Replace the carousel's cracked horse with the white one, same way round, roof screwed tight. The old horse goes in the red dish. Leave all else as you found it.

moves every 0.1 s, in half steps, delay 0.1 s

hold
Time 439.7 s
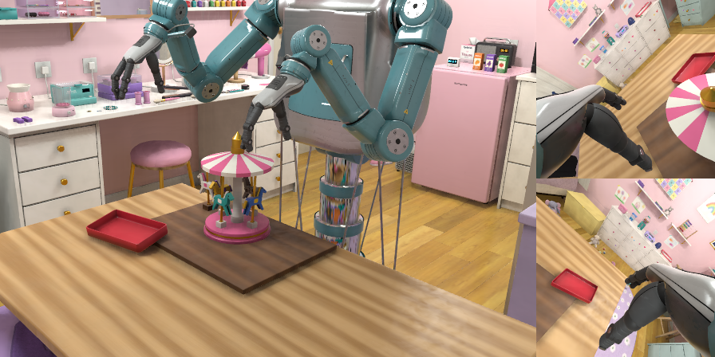C518 R419563602500600500428500430096t515488623i523605624m506606625e450567666 L498575541500600500572500570096t515512623i523394624m506394625e565580560

hold
Li501500500
Li502500500m501500500
Li502500500m502500500
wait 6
Ri501500500
Ri502500500m501500500
Rm502500500
hold
hold
Ri501500500
hold
Ri500499501 Lm500501500
R505502494500496500500t500501501m500498500 L500500497500504500500
R513504485500488500500t500501500i500497501m500499500 L499500494500512500500i500502501e510496482
R525506466500474500500t500506501i500495500m500495500 L499498489500524500500t500499500i500503501e523488459
R541510448500460500500t500507501i500496500m500494500 L497498482500536500500t500489503i500508502m500506501e533482444
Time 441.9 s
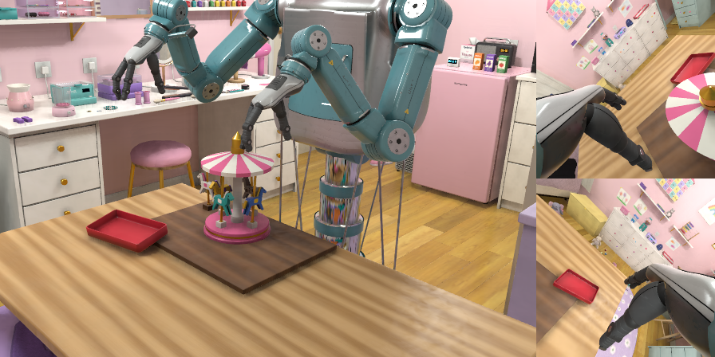C518 R420563601500600500431500428096t515488623i523603625m506605625e451567666 L498575540500600500574500567096t515512623i523395624m506395625e566580558

R555514431500448500500t500511501i500493499m500490500 L495498475500550500500t500498501i500503501m500503500e533480447
R565516419500438500500t500510501i501496498m501495500 L495498472502560501500t500492501i500502500m500502500
R570516412498434499500t500507499i501496498m501492500 L494496469502566501500t500478503i500508502m500508501
R571518411498432499500t500506499i500494499m500489500 L496498468500566500500t500499500i500500499m500502500
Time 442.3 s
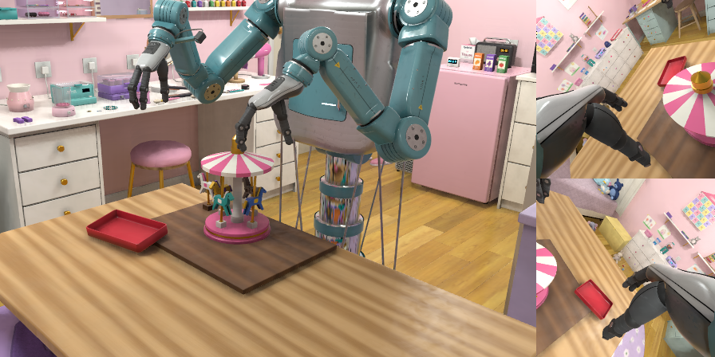C518 R430566587500600501460500408078t515501626i523592626m506596625e452567660 L497575536500600500592500539093t515507625i523400626m506398626e572576548

R567516416500436500500t500509499i500488500m500488500 L494496469500566500500t500504498i501501499m500504499
R558514423500442500500t500503500i500499500m500497500 L494496469502566501500t500509497m500503499
R546512442498456499500t501517499i499492500m500493499 L493496468502566501500t500501499i500502500m500504500
R530508460498470499500t500502500i500497500m500497500 L494498469500566500500t500497500i500504500m500505500
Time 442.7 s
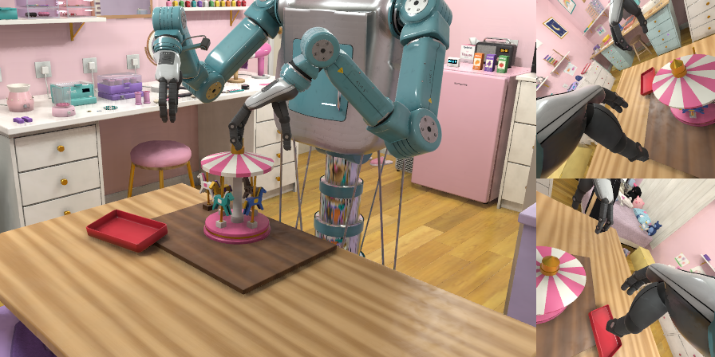C518 R444569570500600501505501400061t515509624i524584625m507585625e452564648 L496574529500600500600500492084t515502625i524404626m506404625e573569539

R517504480498484499500t500503500i500495500m500495500 L493498471500566500500t500496500m500505500e471462469
Rt500507499i500496500m500496500 L493498471500568500500t500496500i500503500m500505500e471452463
Rt502531493i499485498m499486497 L493496471500568500500t500492500i500503500m500505500e473440457
Rt499500500i500498500m500498500 L496496468500566500500t500496500i500504500m500505500e474430456
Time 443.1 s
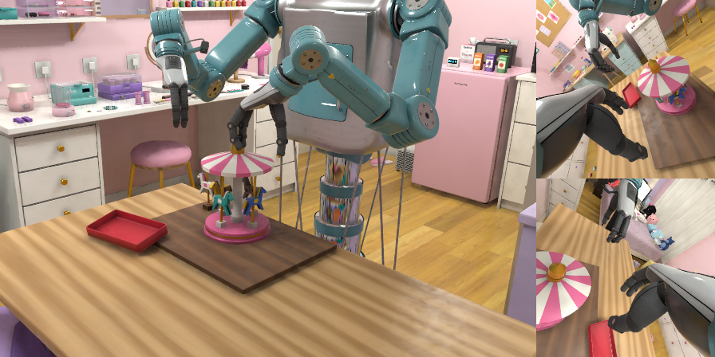C518 R448570564500600500520500402048t516516624i524579626m506580625e453562644 L494574523500600500584500446075t515498625i524408626m506410625e568561531

L494496469500566500500t500492500i500509500m500505500e467426462
Rt499484503 L494498469499566502500t500497500i500509500m500505500e459422468
L493498468499566502500t500492500i500509500m500505500e449416476
L493498468500566500500t500497500i500504500m500505500e435414490
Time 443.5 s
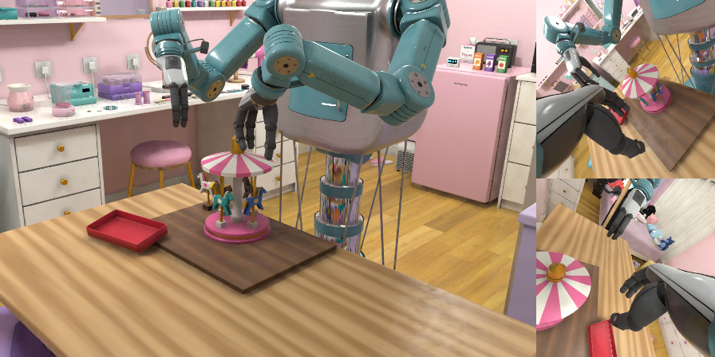C518 R448570564500600500519500402044t515518624i524577625m506577625e453562644 L493573516500600500550500413060t515491625i524416626m506416625e562546523

Rt500499500 L494496469500562500500t500497500i500505500m501505500e427422507
R500500500 L495496472500554500500t500497500m501505500
L497498479497540500500m500503500
L497500487497526500500t500496500
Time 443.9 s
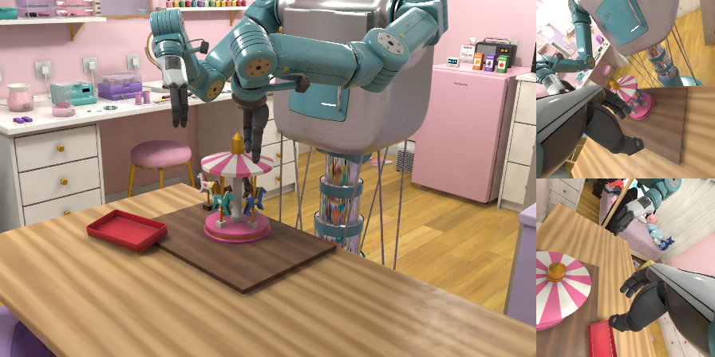C518 R448570564500600500519500402046t515516625i524577625m506577625e453562644 L492572510500600501508501400049t515487625i524423626m507423625e547529524

L499500494498516499500t500494499i500504499m500504499
L500500497t501483497i499509498m500509498
Lt500496500i500502500m500502500
Lt500504501i500496501m500496501
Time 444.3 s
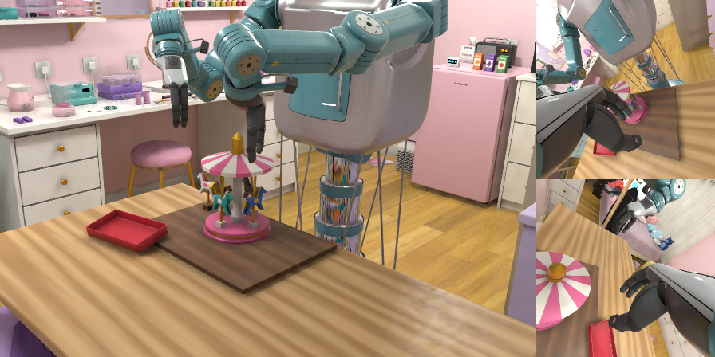C518 R448570564500600500519500402046t515516625i524577625m506577625e453562644 L492572509500600500494500400035t516478624i524428625m506428624e539523528

Lt499508501
hold
hold
B499499500
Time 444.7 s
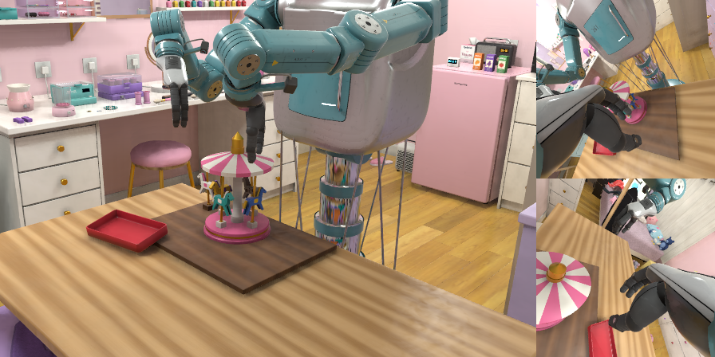C518 R448570564500600500519500402046t515516625i524577625m506577625e453562644 L491572508500600500494500400043t515482624i524424626m507424625e539523528

B496494500
B489484500
B482473500
B475463500
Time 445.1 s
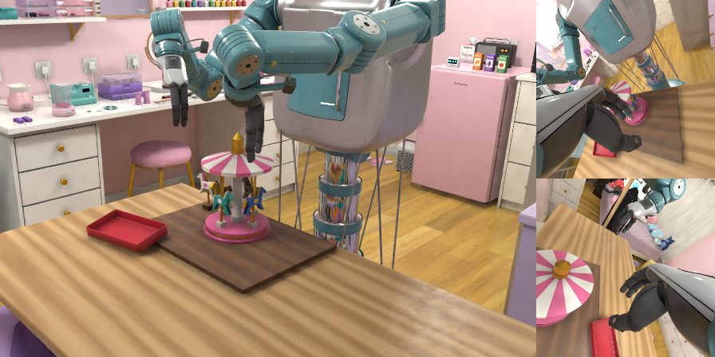C518 R447570569500600500519500402046t515516625i524577625m506577625e453562648 L491573513500600500494500400043t515482624i524424626m507424625e539523532

B470456500
B467451500
B465448500
B465448500
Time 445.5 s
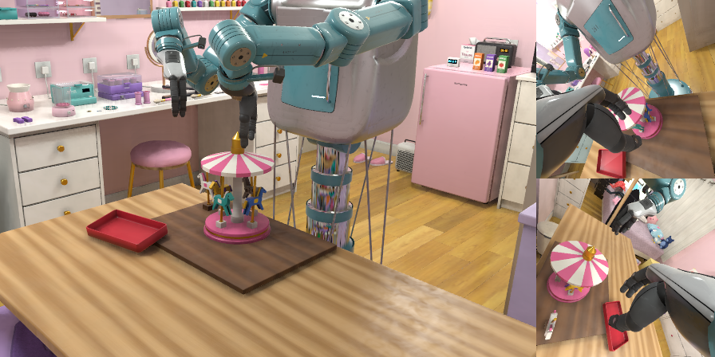C518 R443570593500600500519500402046t515516625i524577625m506577625e449562670 L486572537500600500494500400043t515482624i524424626m507424625e535523553

B467451500
B470456500
B474462500
B480470500
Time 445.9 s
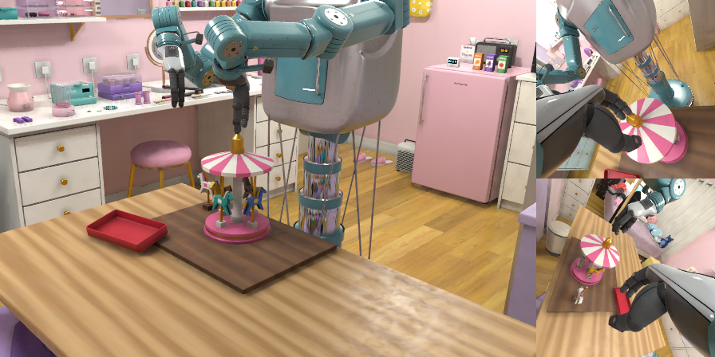C518 R439570618500600500519500402046t515516625i524577625m506577625e444562695 L482572562500600500494500400043t515482624i524424626m507424625e530523579

B487480500
B494492500
hold
hold
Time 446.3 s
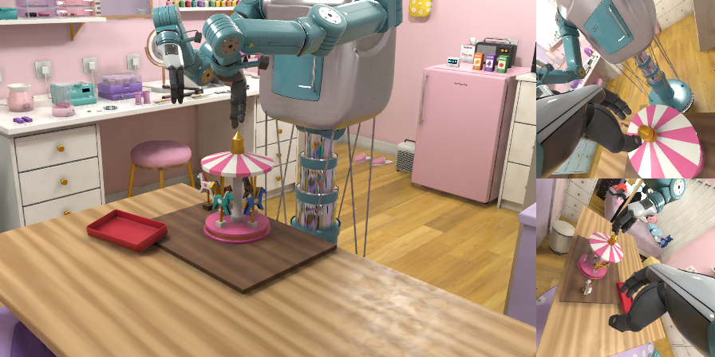C518 R437570627500600500519500402046t515516625i524577625m506577625e442562707 L480572571500600500494500400043t515482624i524424626m507424625e528523591

hold
hold
hold
hold
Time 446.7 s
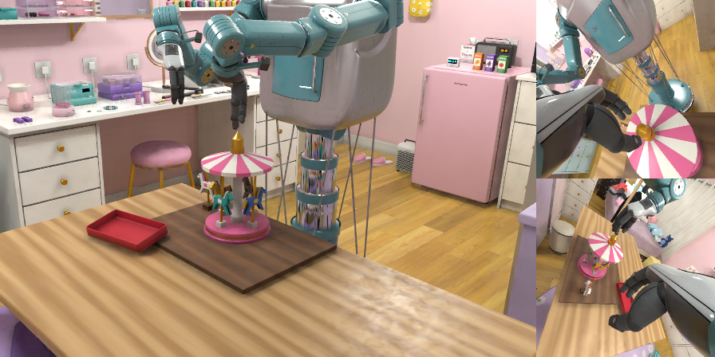C518 R437570626500600500519500402046t515516625i524577625m506577625e442562706 L480572571500600500494500400043t515482624i524424626m507424625e528523590

hold
L500498500
R500498500e497504497 Le506508492
R500498500e494510492 L500498500e510514488
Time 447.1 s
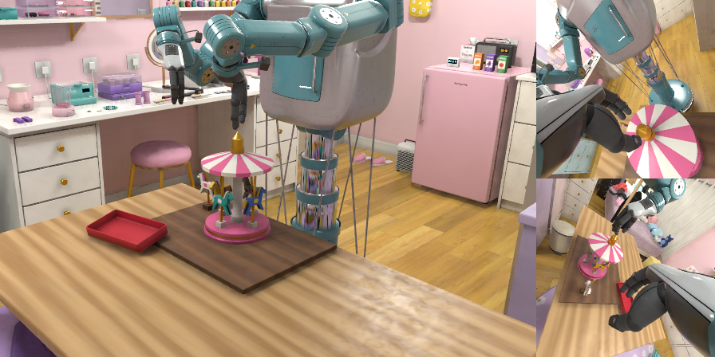C518 R437570626500600500519500402046t515516625i524577625m506577625e442562706 L481572571500600500494500400043t515482624i524424626m507424625e528523590

Re492514491 Le514518483
Re490516487 Le515518482
R500496500e490520484 Le515522479
Re487522481 L500498500e515522479
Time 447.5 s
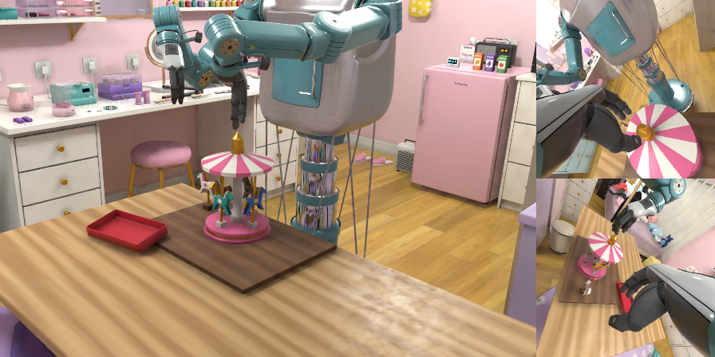C518 R437570626500600500519500402046t515516625i524577625m506577625e441565704 L481572571500600500494500400043t515482624i524424626m507424625e531526587

Re485524480 Le513522477
Re485524480 Le512522479
Re485524477 Le511522481
Re485524477 Le509520479
